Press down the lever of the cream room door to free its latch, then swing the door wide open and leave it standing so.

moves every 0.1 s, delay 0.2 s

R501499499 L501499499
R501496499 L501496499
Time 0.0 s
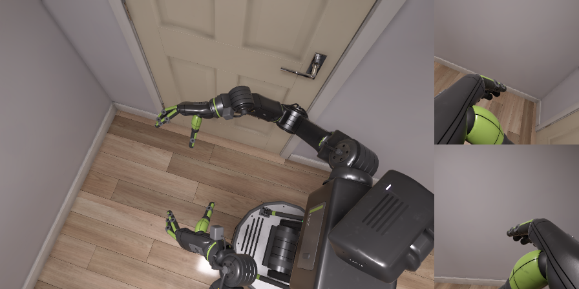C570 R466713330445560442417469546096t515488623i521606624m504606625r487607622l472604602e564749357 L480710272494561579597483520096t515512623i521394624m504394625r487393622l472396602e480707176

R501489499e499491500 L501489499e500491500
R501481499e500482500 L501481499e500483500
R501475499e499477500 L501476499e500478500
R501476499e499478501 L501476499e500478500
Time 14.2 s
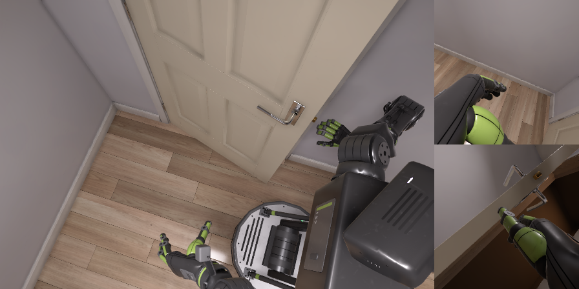C570 R600791361426545550449414503000t565596580i523581605m504584611r487578606l469568591e642717349 L478694257498569573593475526096t515512623i521394624m504394625r487393622l472396602e484689164

R466500522493504498500e488492516
R473499513496503499500
R481499507498502499500
R490499503
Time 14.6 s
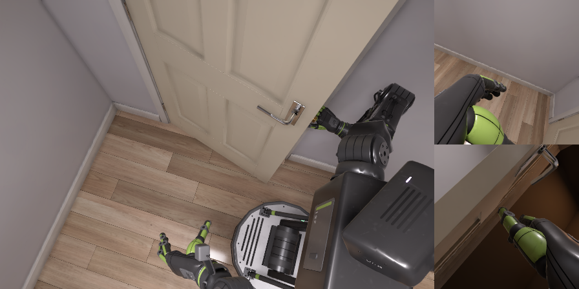C570 R588793379429554545448417518000t565596580i523581605m505584611r487578606l469568591e636714358 L478694258498569572593475526096t515512623i521394624m504394625r487393622l472396602e484689164

R497499500499501500500
hold
hold
hold
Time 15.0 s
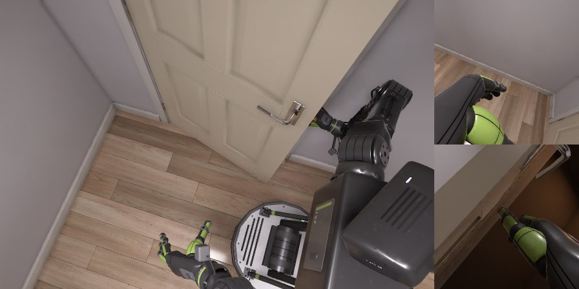C570 R581793382431557545448418523000t565596580i523581605m505584611r487578606l469568591e634713359 L478694257498569572593475526096t515512623i521394624m504394625r487393622l472396602e484689164

hold
hold
R499498499
hold
R500499499
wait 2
R495499490500499500500
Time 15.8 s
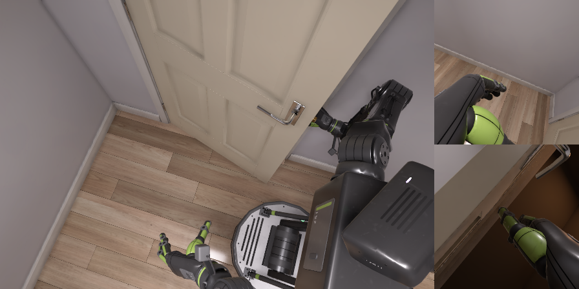C570 R581793382431557545448418523000t565596580i523581605m505584611r487578606l469568591e634713359 L478694257498569572593475526096t515512623i521394624m504394625r487393622l472396602e484689164

R490499481499499500500
R486499474498499500500
R483499469497499499500
R477499462497498499500t503499499
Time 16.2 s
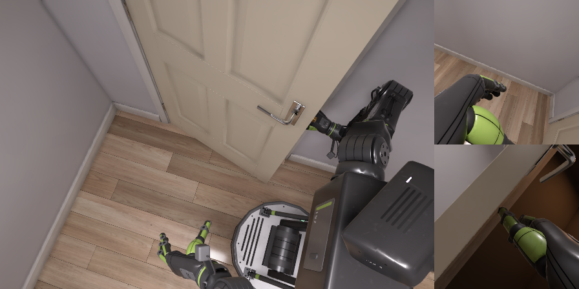C570 R579794377431557544448418523000t562597580i523581605m505584611r487578606l469568591e634714359 L478694258498569572593475526096t515512623i521394624m504394625r487393622l472396602e484689164

R473498458497498499500
R471498457497498499500t505498498e499509495
R470498457497498499500t506497499
R469499459497497499500t507497499
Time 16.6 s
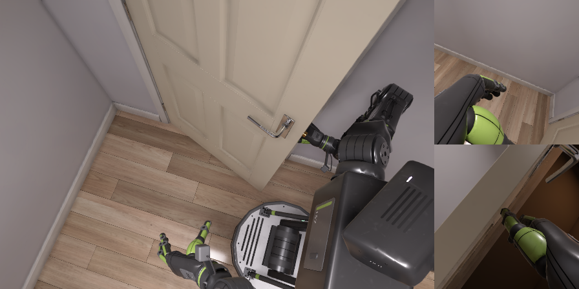C570 R568794360430560539446420527000t560598580i523581605m505584611r487578606l469568591e635716357 L478694257498569572593475526096t515512623i521394624m504394625r487393622l472396602e484689163

R468498460497497499500t505498500
R467497461496497499500t504498500
R466497461496497499500t503498500
R465497462497498499500t500500501e493522486
